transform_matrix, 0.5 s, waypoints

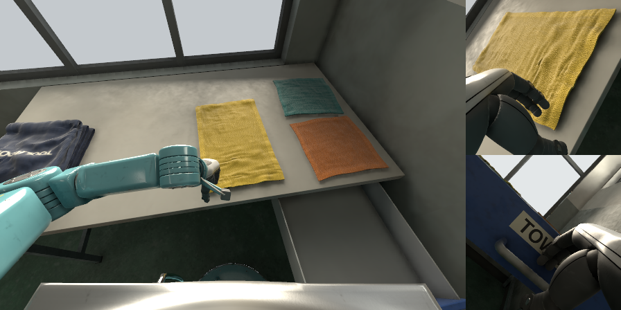R 25 -411 653, 61 10 -79, 78 13 62, 49, tips 15 16 125, 21 78 125, 4 82 126. L 377 65 823, -21 4 -98, -95 21 21, 50, tips 15 -14 125, 21 -80 126, 4 -79 126. Base. Head 0 55. Camera 159 0 1305, 57 0 -82, 0 -100 0
right matrix: -0.161 0.778 0.608 0.025 0.987 0.127 0.098 -0.411 -0.001 0.616 -0.788 0.653; gripper: 0.049; thumb: 0.015 0.016 0.125; index: 0.021 0.078 0.125; middle: 0.004 0.082 0.126
left matrix: -0.215 -0.954 -0.209 0.377 -0.977 0.211 0.044 0.065 0.002 0.214 -0.977 0.823; gripper: 0.050; thumb: 0.015 -0.014 0.125; index: 0.021 -0.080 0.126; middle: 0.004 -0.079 0.126
base: 0.000 0.000 0.000
head: 0.001 0.959

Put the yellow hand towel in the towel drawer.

right matrix: -0.162 0.822 0.545 0.017 0.987 0.134 0.093 -0.430 0.003 0.553 -0.833 0.744; gripper: 0.047; middle: 0.004 0.078 0.125
left matrix: -0.190 -0.962 -0.197 0.390 -0.982 0.186 0.038 0.067 0.000 0.200 -0.980 0.824; index: 0.021 -0.079 0.125
head: 0.003 0.957
